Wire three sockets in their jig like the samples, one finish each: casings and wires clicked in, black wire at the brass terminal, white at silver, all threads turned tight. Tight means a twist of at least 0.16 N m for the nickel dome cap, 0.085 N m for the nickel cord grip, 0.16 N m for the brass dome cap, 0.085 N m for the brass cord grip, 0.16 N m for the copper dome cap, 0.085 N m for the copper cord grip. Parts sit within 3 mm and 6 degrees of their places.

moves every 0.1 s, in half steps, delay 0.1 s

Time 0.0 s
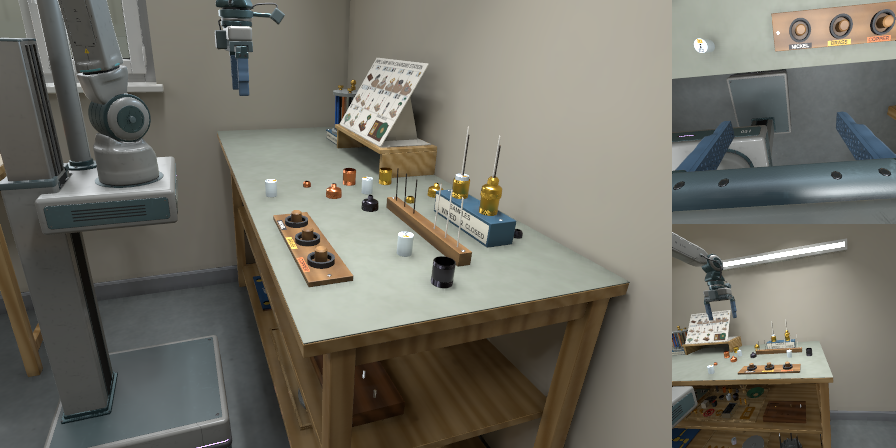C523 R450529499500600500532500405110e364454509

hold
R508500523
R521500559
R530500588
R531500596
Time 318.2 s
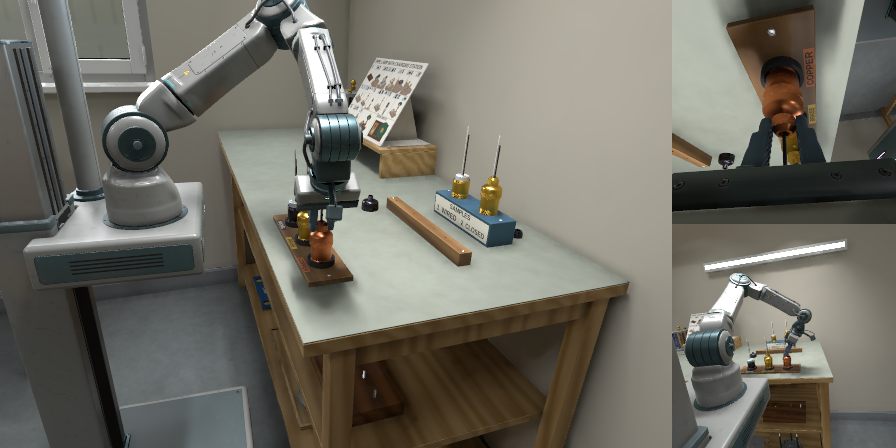C523 R497586447495587550401501488024e477491490

R499502497499456502510
R496500498497402501506e511516506
R496498495498382499500
R496496498498376499500e498514529
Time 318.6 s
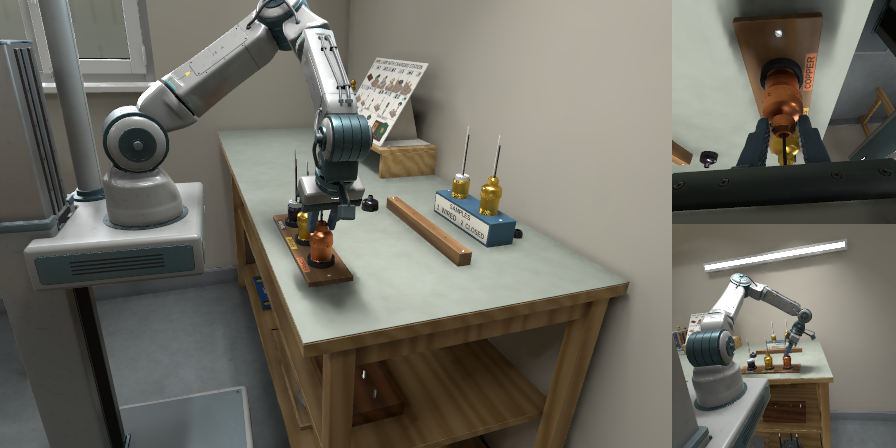C523 R497586446479587545410501456030e477491490

R497498496500376500500
R498500495500374500500e477500547
R498500495500374500500
R500500496498374499500e450480555
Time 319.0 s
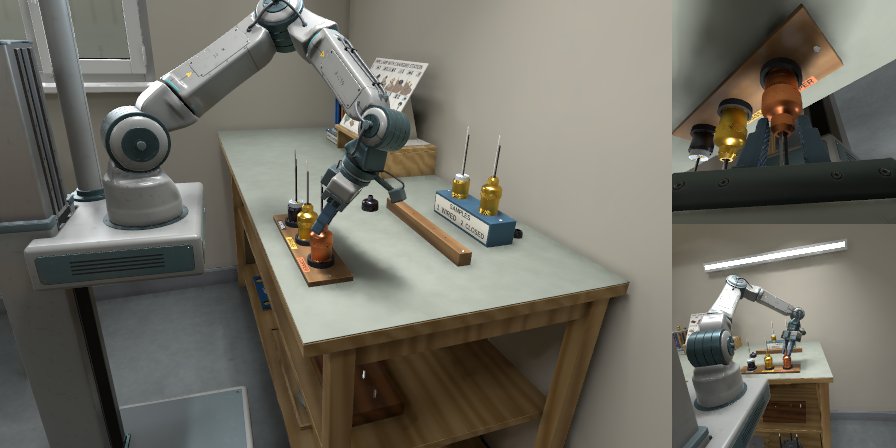C523 R496586445452587511478500403030e475492496

R500500496498376499500
R500500496498386499500e435466545
R502500496500408500483
R501504498500474500500
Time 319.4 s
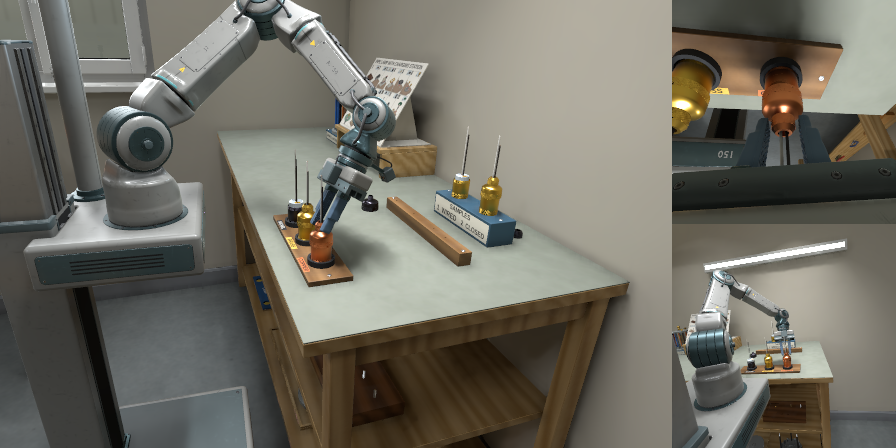C523 R496586445459587471557500418028e464487507

R500508500500544500500
R499510502500596500500e562542474
R500512504500620500500e571546461
R500512504500630500500e565540451
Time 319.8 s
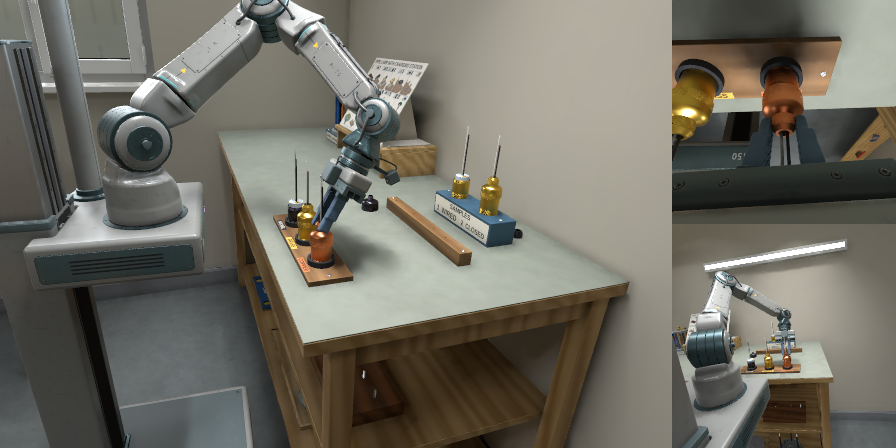C523 R496586445452587486528500404024e467488505

R503512504500630500500e553528447
R503512504500630500500e540518451
R505512503500630500500e528508456
R505512503499630502500e514500465
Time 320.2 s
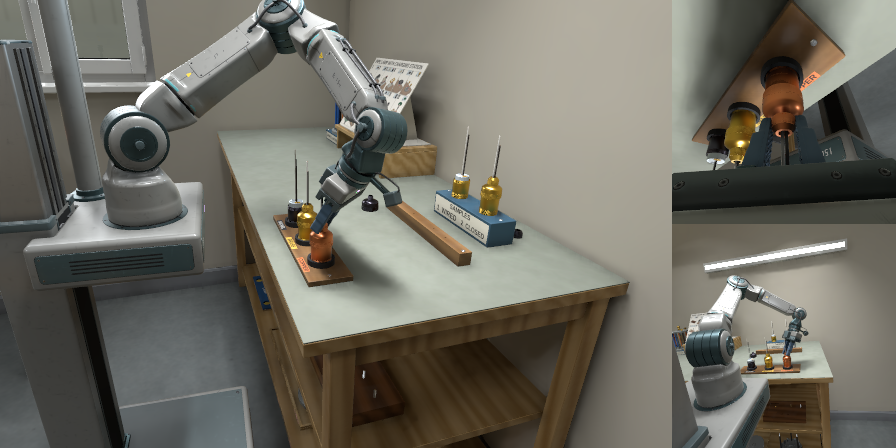C523 R496586446459587529443501418024e477493495

R506512501499628502500e504494475
R506510501499622502500e497490489
R505510498499602502500e493492501
R503506499499532502500e499500502
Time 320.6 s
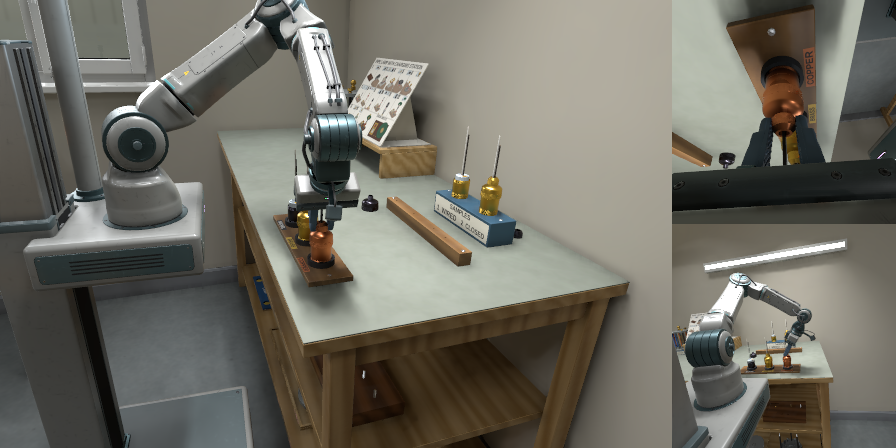C523 R497586447495587550401502488024e477491490

R499502497499456502510
R497500496499402502507e513518505
R497498496500382500500
R496496498498376499500e498512529
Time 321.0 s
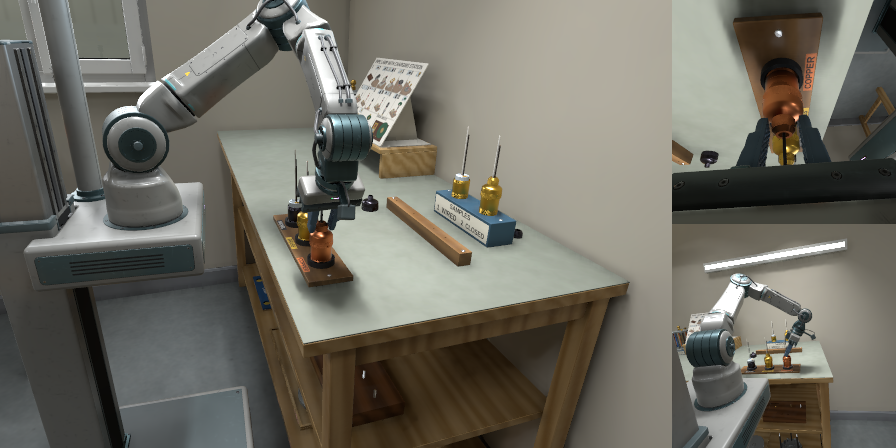C523 R497586446484587547406501466031e477491490

R497498496498374499500
R496500495498374499500e475498548
R498500495500374500500
R498500495500374500500e451480553
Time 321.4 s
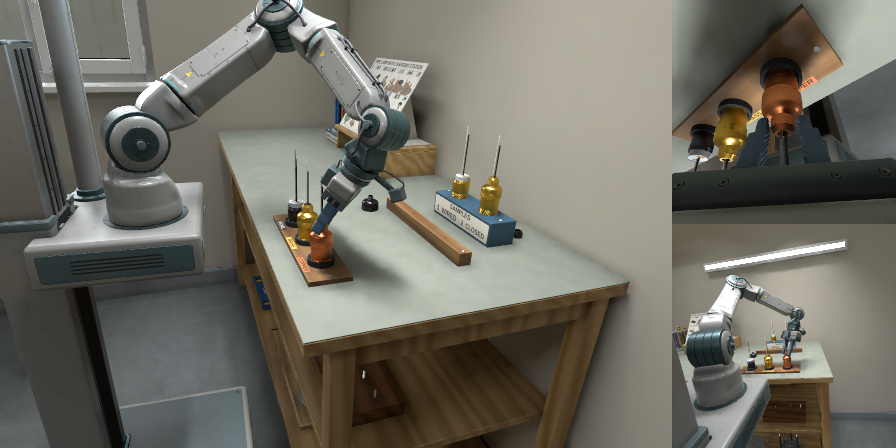C523 R496586445452587511478500403031e475492497

R500500496498376499500
R502500496498386499500e435466545
R502500496500402500500
R502502496500440500500
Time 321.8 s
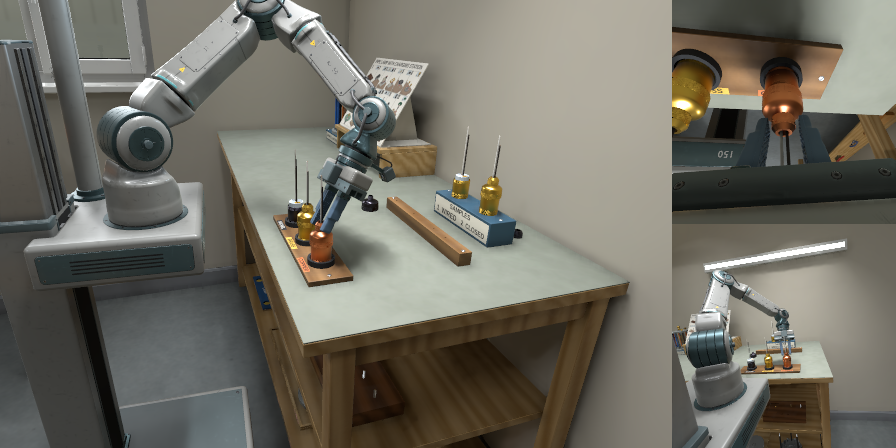C523 R496586445459587471557500418031e464487506

R501500498500476500500
hold
R500500500
hold
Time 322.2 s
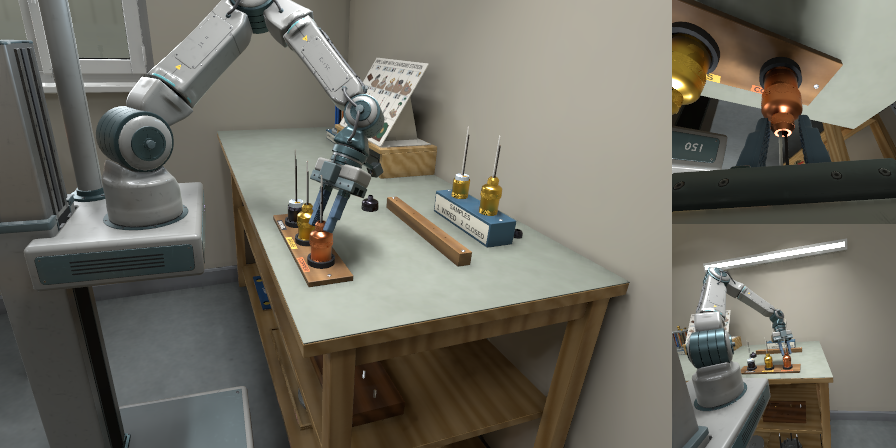C523 R496586444465587464572500430031e459483508

R497504501500520500483
R497508501500552500500e537528495
R499510502500588500500e560542482
R498512504500612500500e568546466
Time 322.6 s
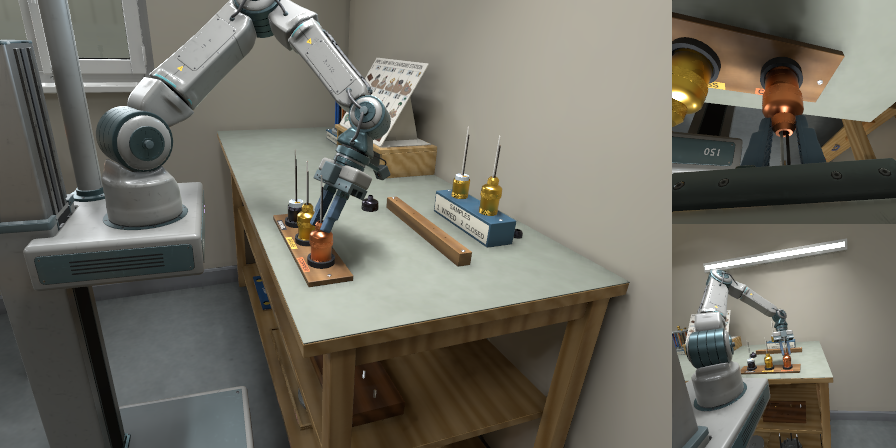C523 R496586445458587473554500416024e462485508

R498512504500624500500e566540453
R500512504500626500500e557530449
R502512505500628500500e545520449
R503512504499628502500e532512453
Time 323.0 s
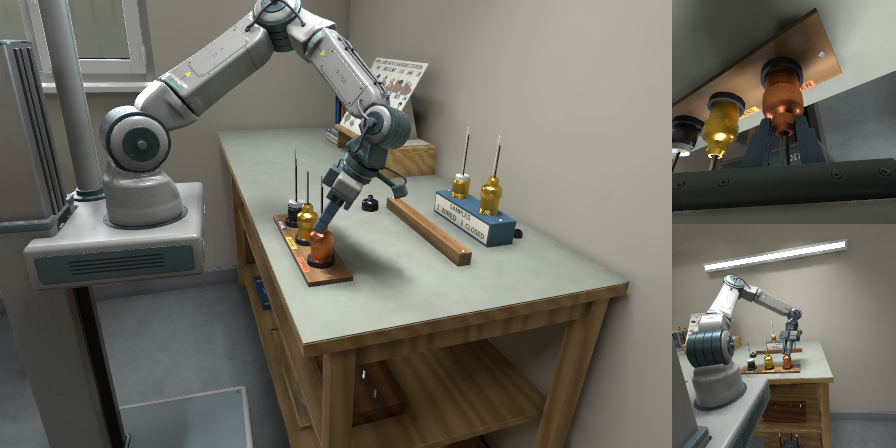C523 R496586446452587514473501404024e474492499

R503512504499628502500e521504461
R505512503499628502500e509496471
R505512503499624502500e499492486
R506512501499616502500e492490498
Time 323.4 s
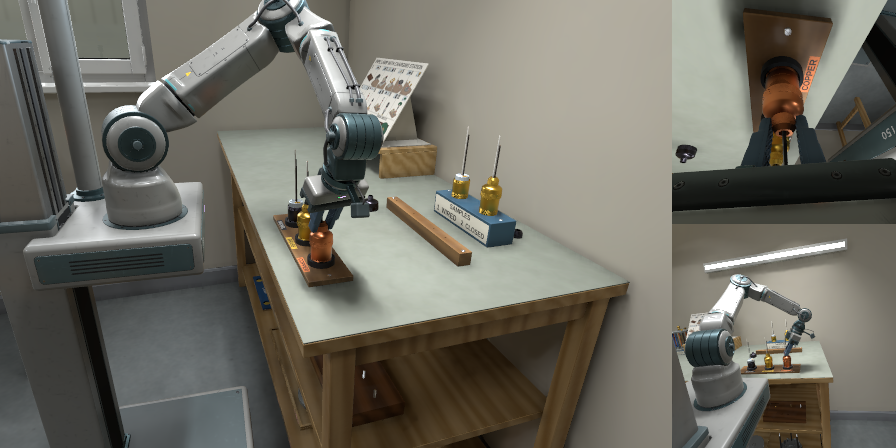C523 R497586447481586547408501461024e478492490

R503508499
R501504498497490501500
R496502498497424501510e509514505
R495500497497390501506
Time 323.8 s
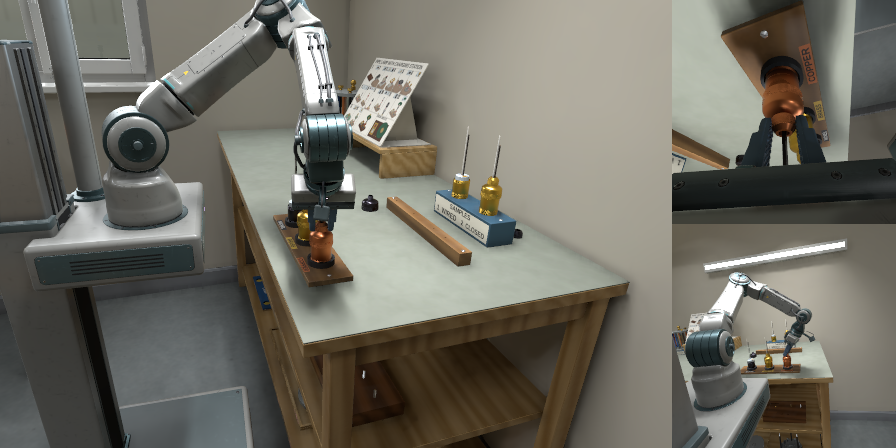C523 R497586447493586550401501485024e476490490

R496498495498376499500e502514522
R497498496498372499500
R497500496498374499500e482502542
R498500495500374500500
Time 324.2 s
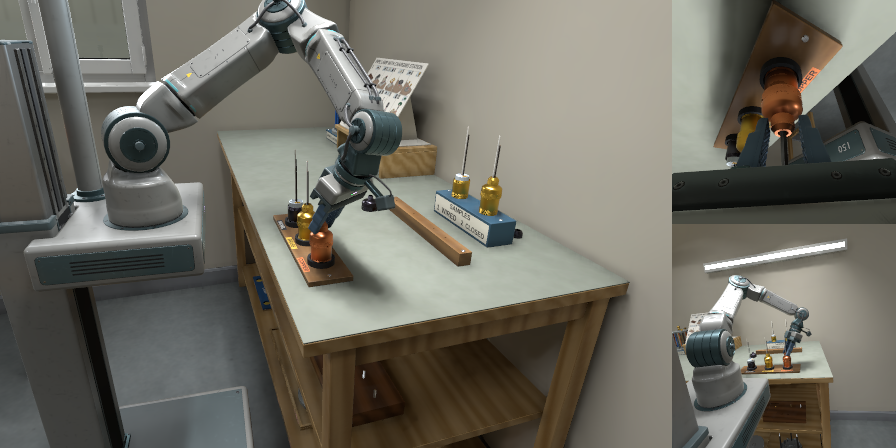C523 R496586446458587526447500415030e477493493

R498500495500374500500e457486554
R500500496500374500500
R500500496498380499500e437468550
R502500496499390497500
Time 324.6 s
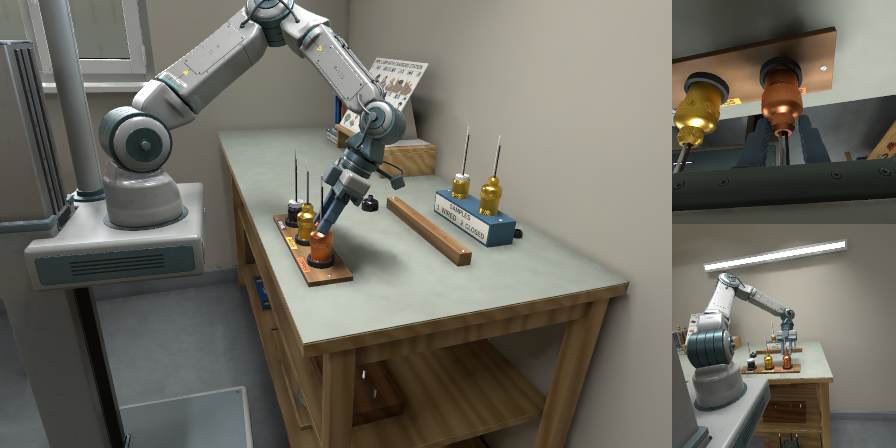C523 R496586445453587484532500405030e469490503

R501502498500438500483
R500506500500512500500e511512501
R499510502500576500500
R498512504500610500500
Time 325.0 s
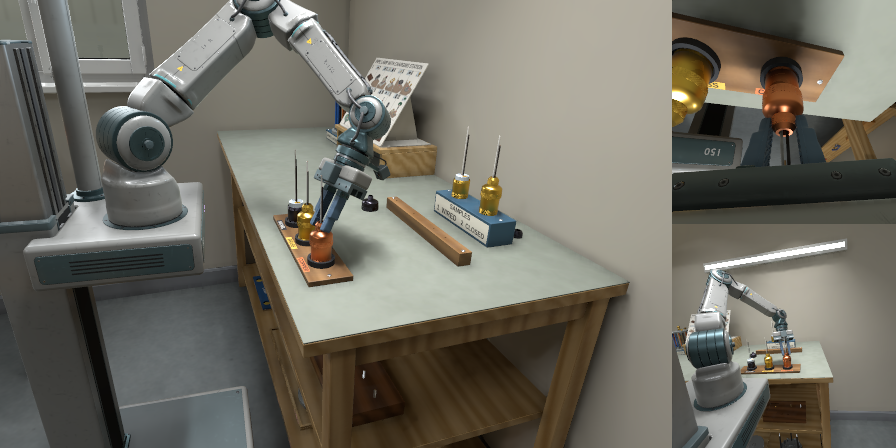C523 R496586445458587473554500416024e462486508

R500512504502624501500e568540453
R500512504500630500500e560536451
R502512505499630502500e546526452
R503512504499630502500e533514454
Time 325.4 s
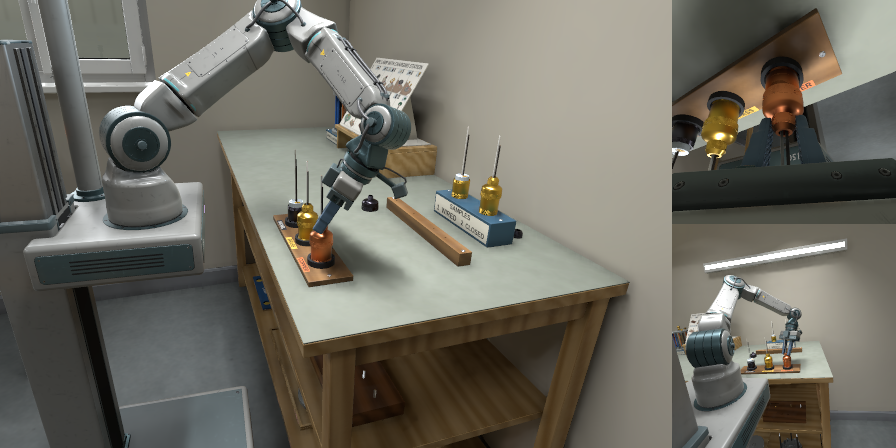C523 R496586446451587508484501401024e474492499

R503512504499630502500e521504461
R505512503499630502500e511496472
R506512501499626502500e501492485
R506512501499620502500e492490498
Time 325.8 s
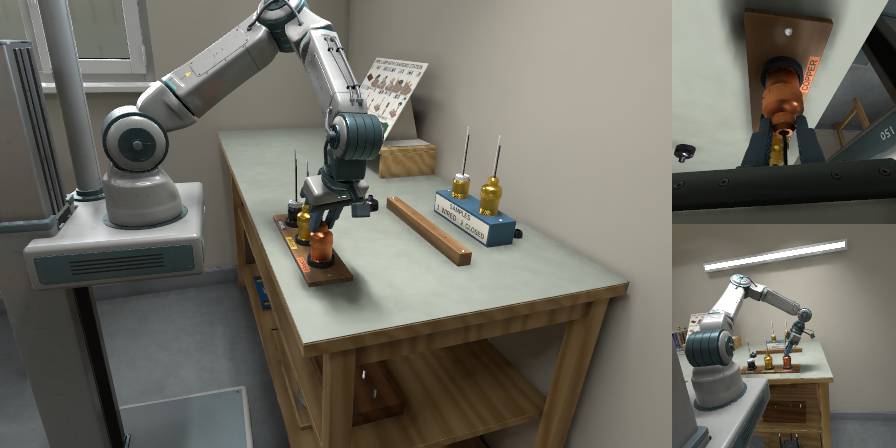C523 R497586447481586546409501460024e478492490

R504508500
R501504498499492502500
R496502498498424504510e512516504
R495500497497390501507
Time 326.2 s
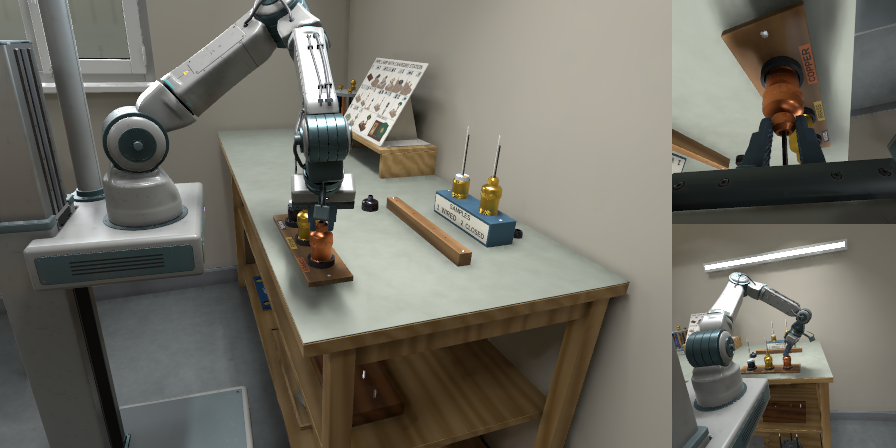C523 R497586447493586550401501485024e476490490

R496498495498378499500e504514522
R497496496500374500500
R497500496500374500500e484504543
R500500496500374500500
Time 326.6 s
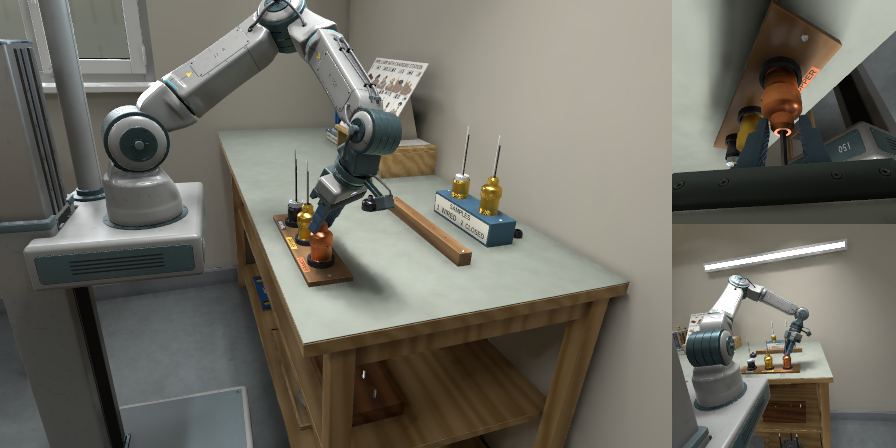C523 R496586446461587531437500422031e477493493

R498500495498374499500e457486554
R500500496499374497500
R500500496500380500500e436468547
R502500496500390500500
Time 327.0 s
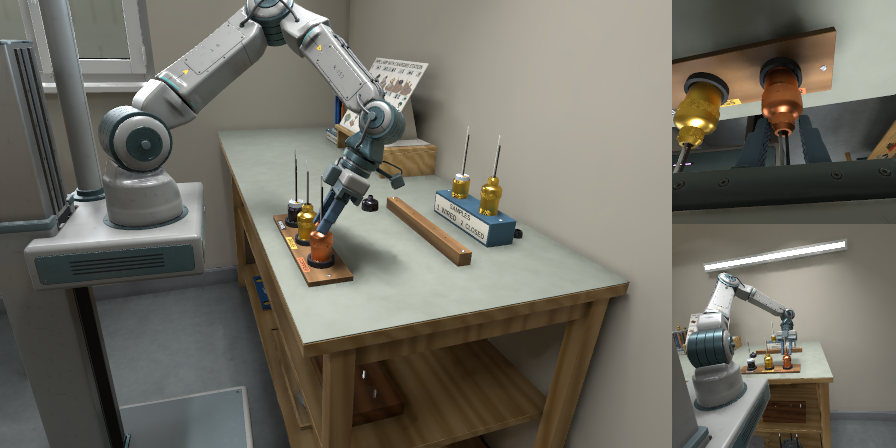C523 R496586445453587484532500405031e469490503

R502504496500438500485
R500506500500512500500e510510503
R497508501500576500500
R498510504500612500500
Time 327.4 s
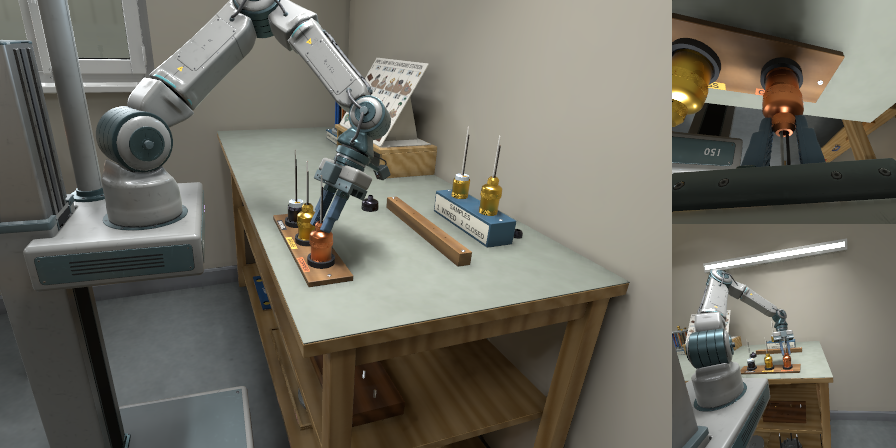C523 R496586445458587473554500416024e462486508

R498510504500626500500e567540454
R500510504499630502490e559536452
R500512504499630502500e546526452
R503510504499630502500e534514453
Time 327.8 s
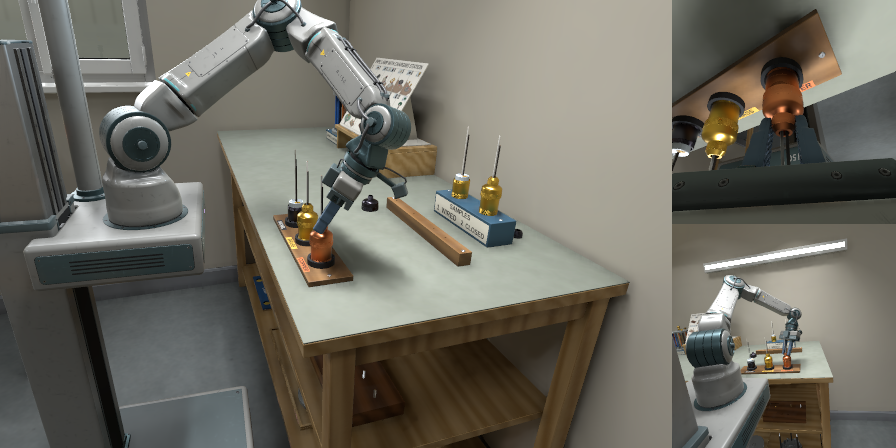C523 R496586446452587514473500404024e474492499

R503510504499630502500e521504461
R504510502499630502500e511498472
R505510503501626503500e502494483
R506510501501618503500e494490494
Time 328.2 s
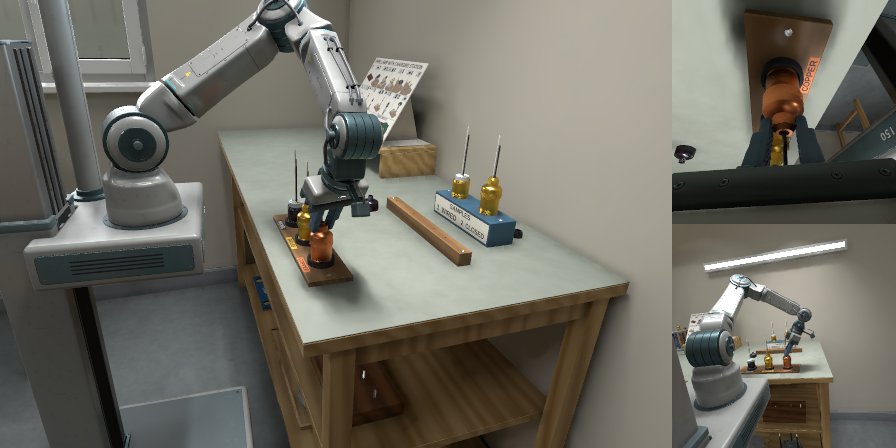C523 R497586447481587546409501460024e478492491

R504510500501592503500e492492502
R503508499499552502490
hold
hold
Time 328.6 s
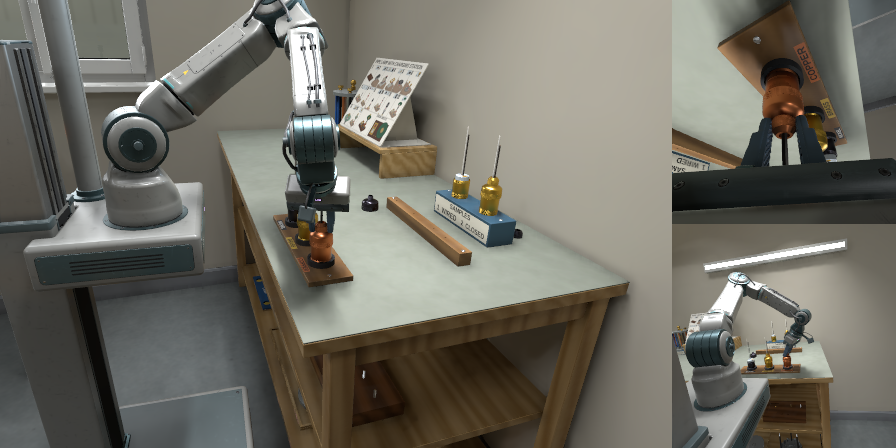C523 R497587446505587550400501509024e476490490

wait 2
R502502501
R500498500499498502500
R500496500500474500500
R497496501500444500510
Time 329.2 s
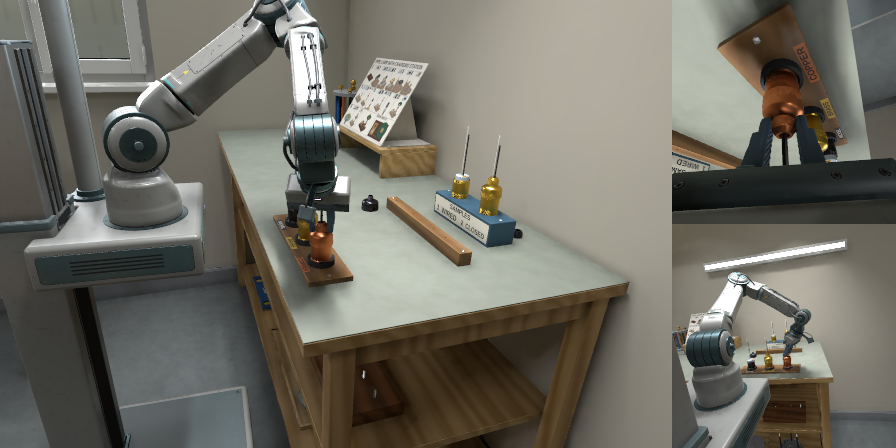C523 R497587446505587549400501508024e476490491

R497494501502418501507e513514498
R498496499500408500500
R499498497500410500500e507514513
R497500496500428500482
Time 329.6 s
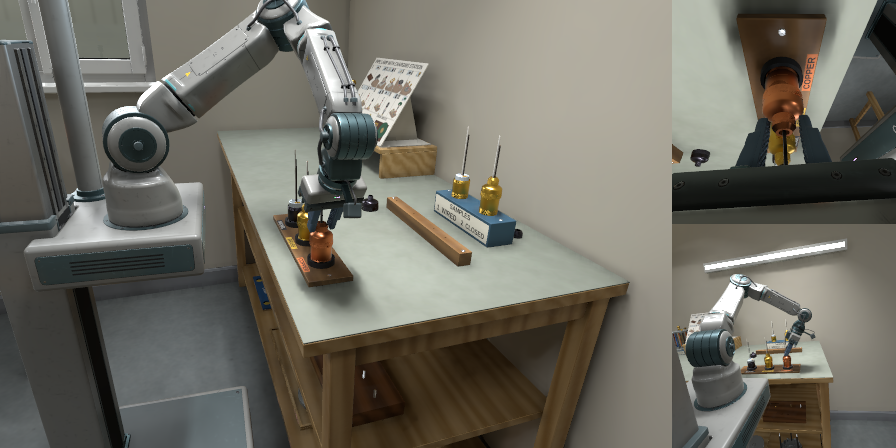C523 R497586446477587544412500452031e477492490

R498504499500480500500
R500508500500534500500
R501510503500576500500e503500490
R504510502500594500500e501498494
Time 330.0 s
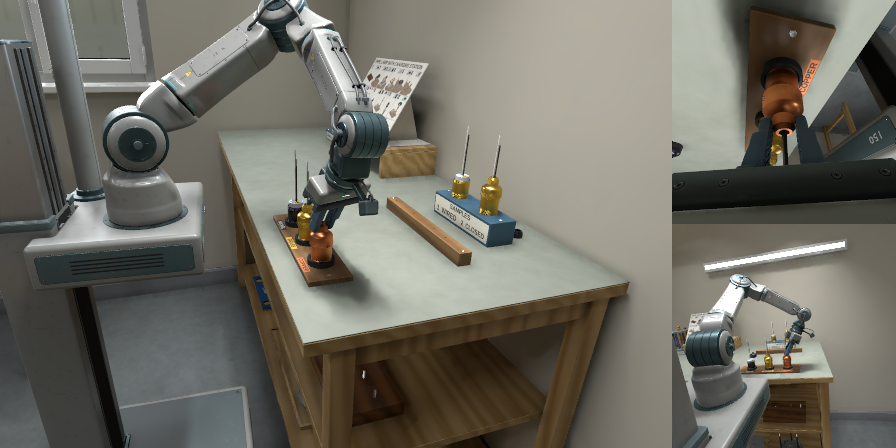C523 R497586446474587543415501447024e478492491

R504512502499596502500e496494500
R504510502501588503500e491492504
R502508501499558502500
R502508501499526502500
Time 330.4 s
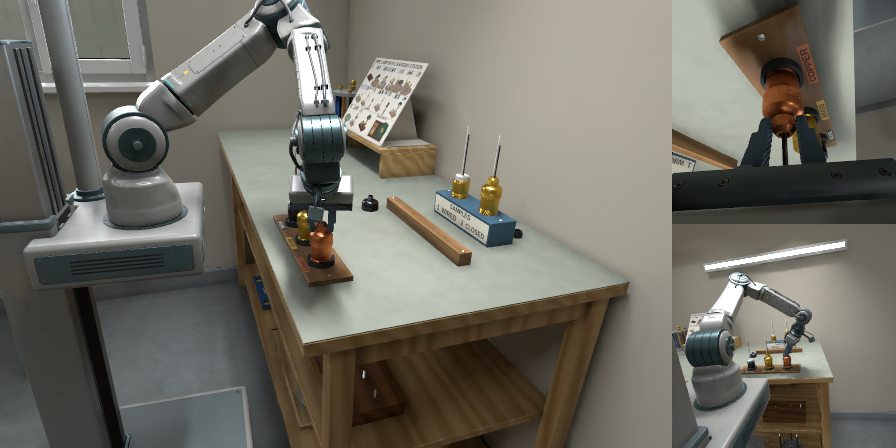C523 R497587446500586550400501499025e477490490

R500506500499508502500
hold
hold
R500502500
R500498500500498500500
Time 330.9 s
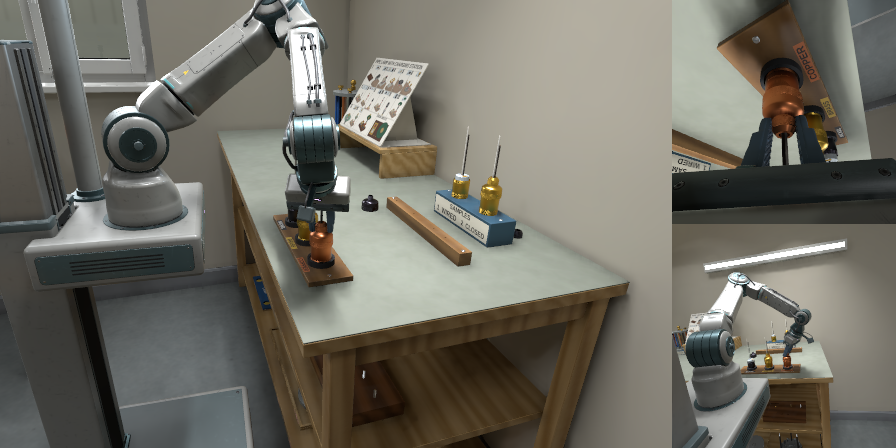C523 R497587447505587550400501509024e476490490

R500498500500474500500
R498496499500444500510
R496496498500418500507e511512501
R496494498498408499500
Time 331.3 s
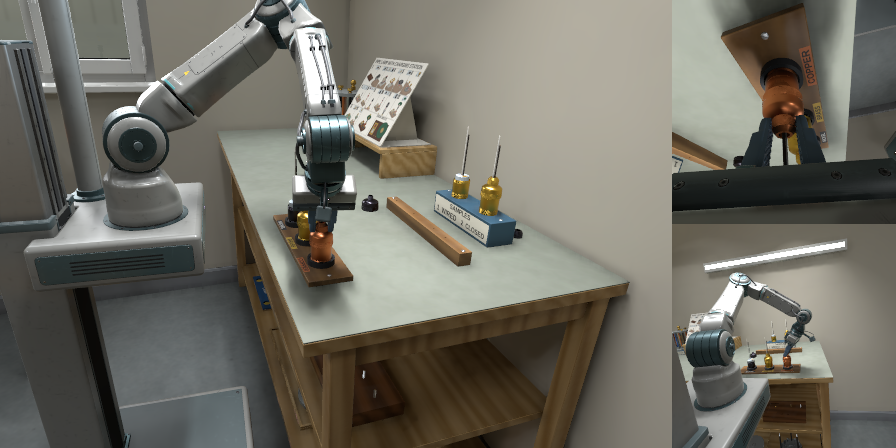C523 R497587447492587549401500483024e477491489

R496494498498410499500e504510514
R497494496501428498490
R501500498501480498500
R500506500500536500500e504502493
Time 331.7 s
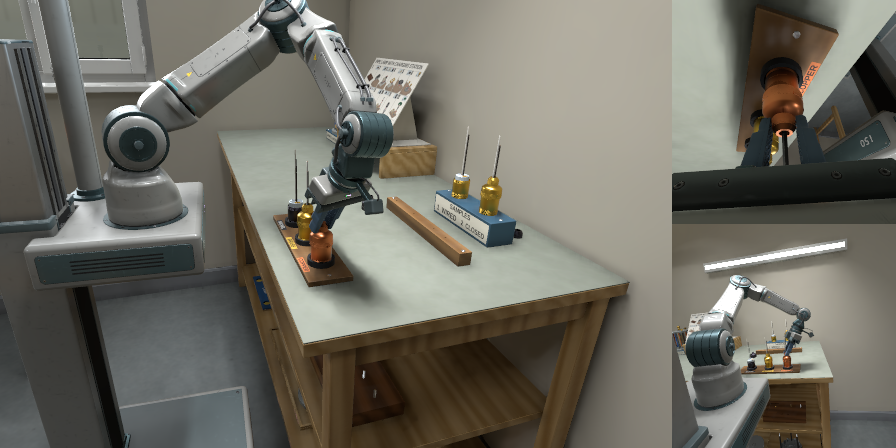C523 R496586446468587538423500436024e478493492

R502508501500576500500
R504508502502592501500e498496490
R504510502500594500500e493492496
R504510502500586500500e491492504
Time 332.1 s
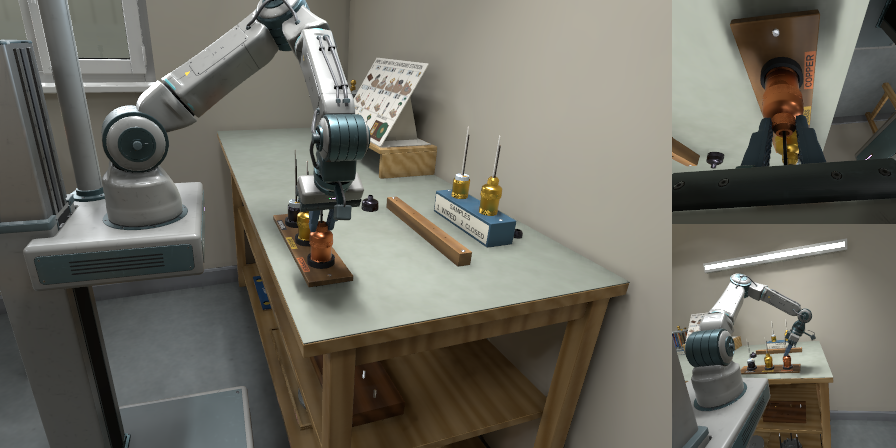C523 R497586447490586549402501478024e478492490

R502510501499556502500
hold
hold
hold
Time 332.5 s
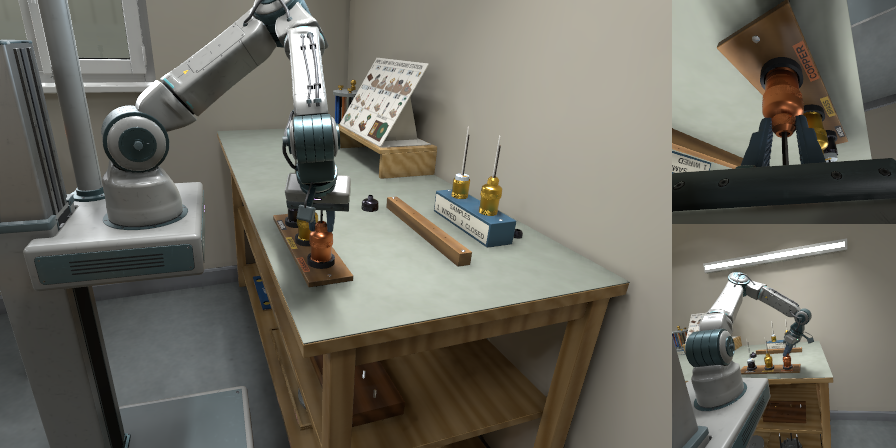C523 R497586446505586550400501509024e476490490

R500504500
R500500500500498500500
R500500500498472499500
R498500499498442499510e510510498
R496498498498418499507
R496496498500410500500e508514506
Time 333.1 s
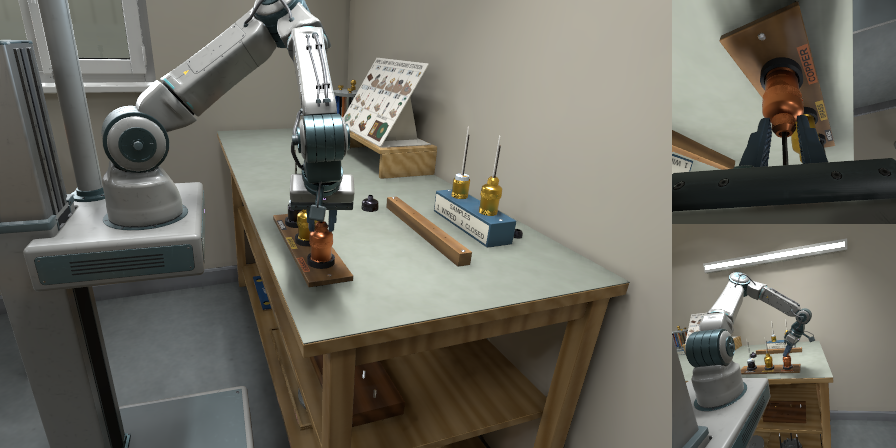C523 R497586446496587550400501490034e477491490

R496496498500412500500
R498500499500428500483
R500504500500478500500
R499508502500534500500e505504496
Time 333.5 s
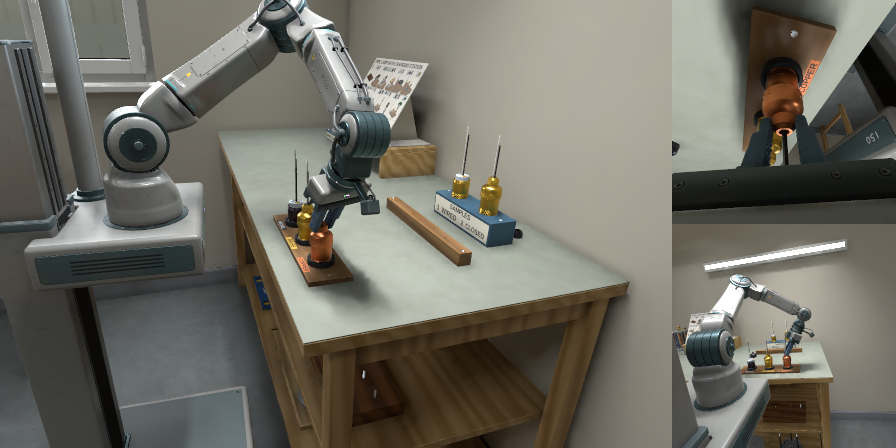C523 R497586446471587540420500440024e477492491

R501510503500576500500e505500491
R504512502500594500500e499496493
R504512502500596500500e495492497
R504512502499588502500e491492504
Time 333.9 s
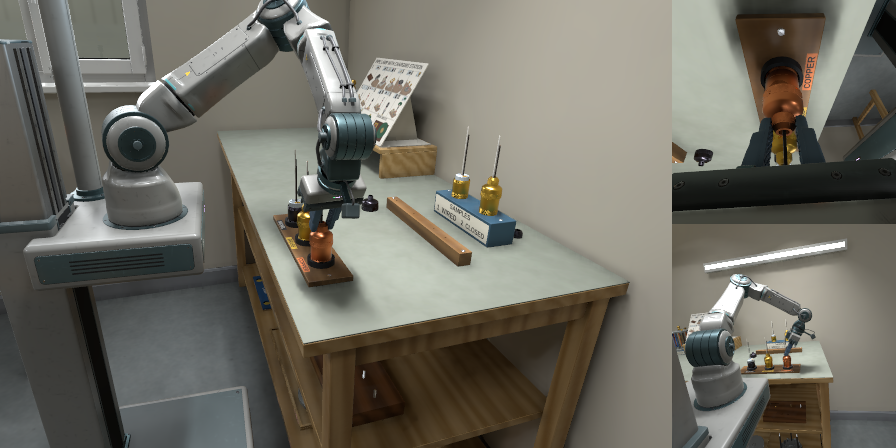C523 R497586446485587548405501469024e478492490

R502508501498558504500e494496508
R500508500499526502500
R500506500
hold
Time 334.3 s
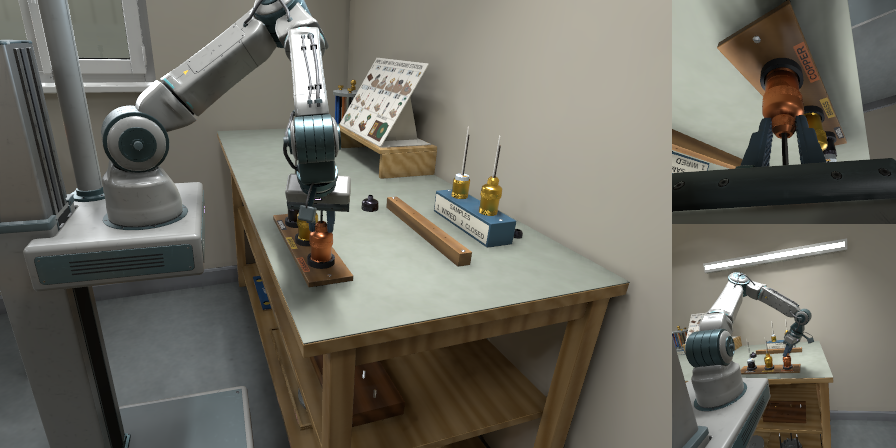C523 R497587446505587550400501508024e476490490

hold
R500502500
R500498500499498502500
R498498499500466500500
R496496500500428500510e511512497
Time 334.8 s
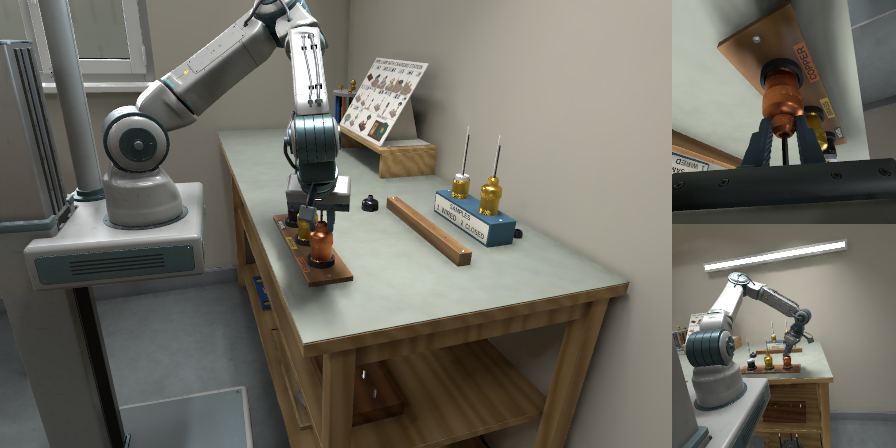C523 R497587447503587550400501506024e476490490

R496496498500396500507
R496494498498382499500e505514516
R496498495498376499500
R496500495498374499500e486506538
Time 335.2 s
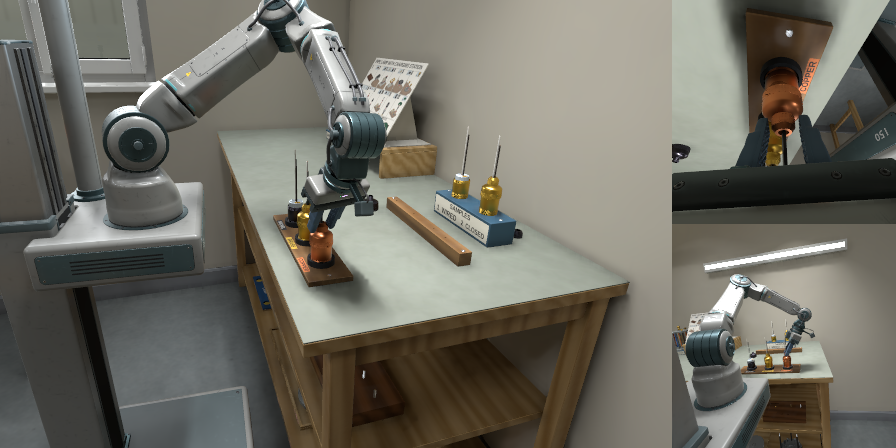C523 R496586446469587539422500438031e478492491

R497500496500374500500
R497500496500374500500e463490553
R498500495500374500500
R498500495500376500500e440472552
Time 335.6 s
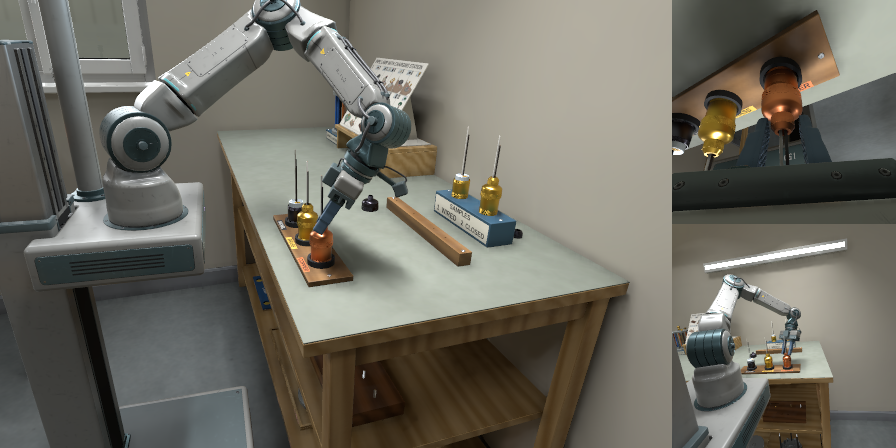C523 R496586445450587500499500400031e473492499

R503500495501384498500
R502502496498406499483
R500504500498474499500e484494512
R500508500500546500500
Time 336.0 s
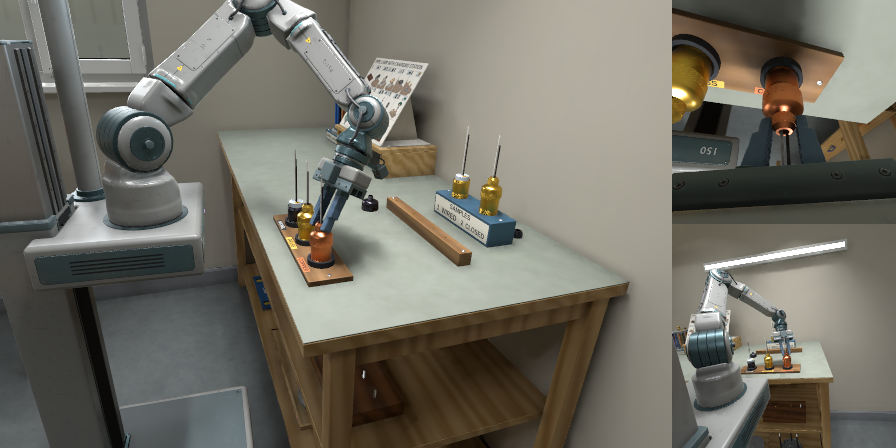C523 R496586445461587469562500422025e461485507

R499510502502598501500e564542473
R498510504500620500500e569544460
R500510504499630502500e564538453
R501508503500632500500e552526446
